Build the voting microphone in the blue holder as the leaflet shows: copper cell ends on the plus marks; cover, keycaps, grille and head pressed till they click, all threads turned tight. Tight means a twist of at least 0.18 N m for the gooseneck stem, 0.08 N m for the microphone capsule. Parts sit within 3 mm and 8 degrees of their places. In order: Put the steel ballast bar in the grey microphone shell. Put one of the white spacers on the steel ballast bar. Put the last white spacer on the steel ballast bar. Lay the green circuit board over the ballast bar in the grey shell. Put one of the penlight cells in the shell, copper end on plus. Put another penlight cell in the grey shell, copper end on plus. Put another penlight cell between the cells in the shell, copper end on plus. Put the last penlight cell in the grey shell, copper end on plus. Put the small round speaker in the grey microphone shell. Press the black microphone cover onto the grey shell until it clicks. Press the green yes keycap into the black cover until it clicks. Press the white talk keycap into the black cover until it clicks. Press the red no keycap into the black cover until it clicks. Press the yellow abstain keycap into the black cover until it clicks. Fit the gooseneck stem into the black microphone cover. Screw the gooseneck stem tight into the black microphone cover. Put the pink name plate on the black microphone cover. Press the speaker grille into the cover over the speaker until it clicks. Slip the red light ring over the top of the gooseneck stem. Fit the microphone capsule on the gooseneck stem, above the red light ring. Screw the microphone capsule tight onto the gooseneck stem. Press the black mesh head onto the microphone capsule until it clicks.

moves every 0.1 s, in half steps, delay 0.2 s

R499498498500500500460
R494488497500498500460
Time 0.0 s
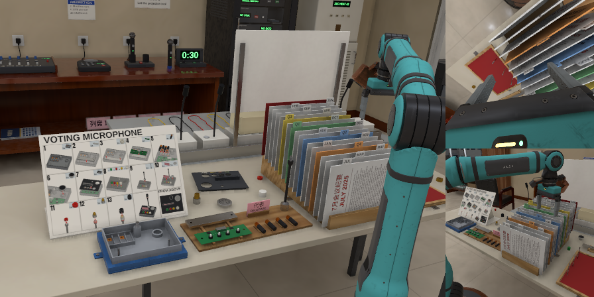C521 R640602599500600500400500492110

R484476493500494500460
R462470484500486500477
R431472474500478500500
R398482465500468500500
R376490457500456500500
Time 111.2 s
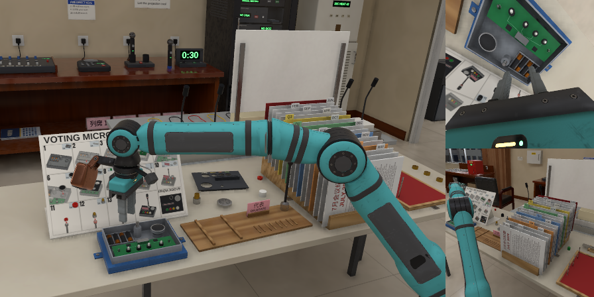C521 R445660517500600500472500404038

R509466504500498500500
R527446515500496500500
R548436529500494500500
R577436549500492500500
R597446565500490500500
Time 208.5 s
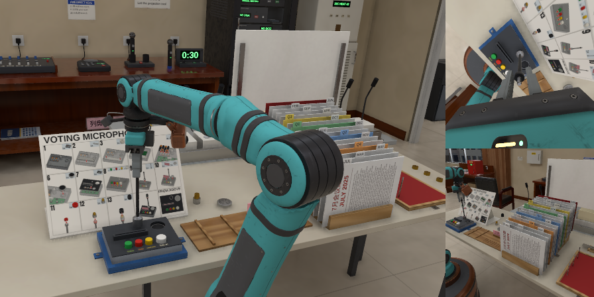C521 R451631525500600499485501599026

R499498498500370500500
R501498497501370502500
R501498497501368502500
R501498497501370502500
R501500497500372500500
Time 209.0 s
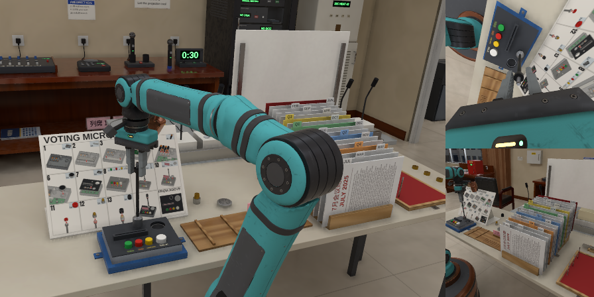C521 R451631525501600499411502545026

R501500497500374500500
R501498497500374500500
R501498497501374502500
R501498497501374502500
R501498497498376501500
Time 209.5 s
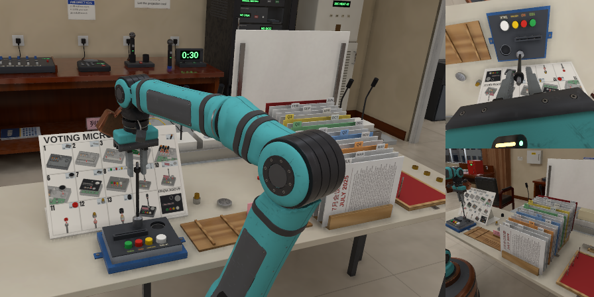C521 R451631525501600501421502439026

R501498497500376500500
R500498500500376500500
R502498499500374500500
R500498500499374498500
R501498497499384498500
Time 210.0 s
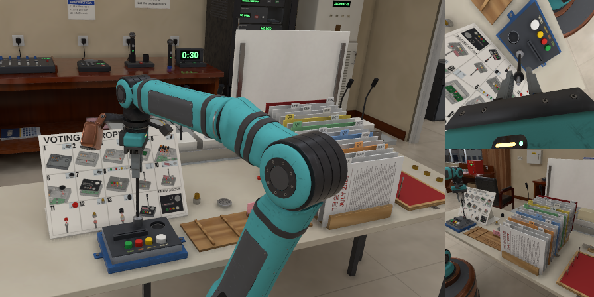C521 R451631525500600502509502400026

R499498498498400501500
R501498497498430501500
R500500500500464500500
hold
hold
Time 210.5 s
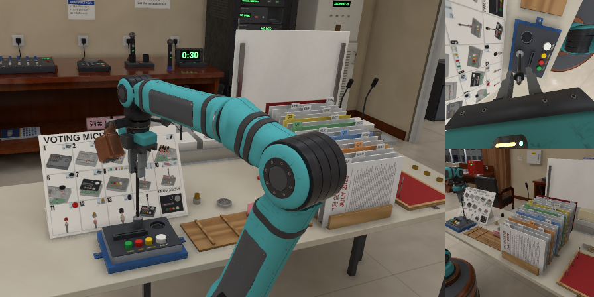C521 R451631525499600501577501436026

R501498497500500500500
hold
hold
R499498498500500500474
hold
hold
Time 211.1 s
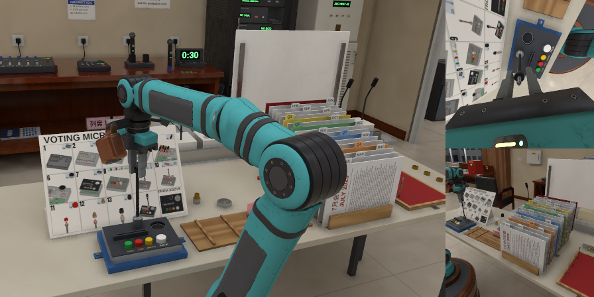C521 R451631525499600501578501438026

hold
hold
R501498497500528500500
R501498497500572500500
R501498497500608500500
R499498498500622500500
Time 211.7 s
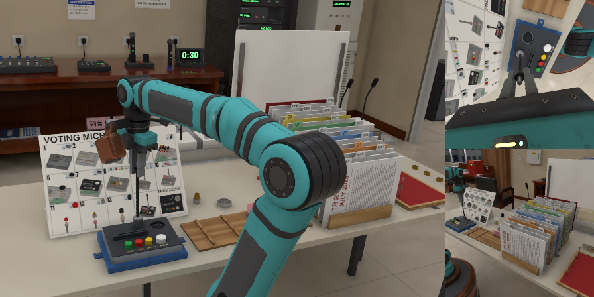C521 R451631525499600501576501435018

R499498498500626500500
R501498497500626500500
R501498497500626500500
R501498497500626500500
R499498498500626500500
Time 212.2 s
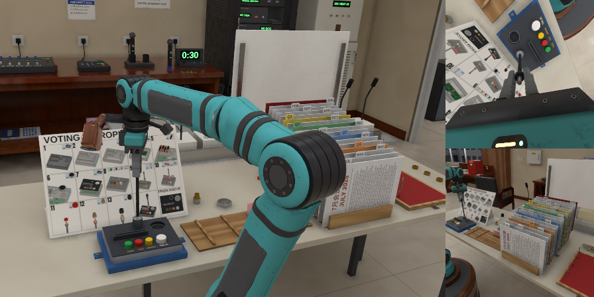C521 R451631525500600501493501400018

R499498498502626499500
R499498498502624499500
R501498497502606499500
R501498497502580499500
R501498497502556499500
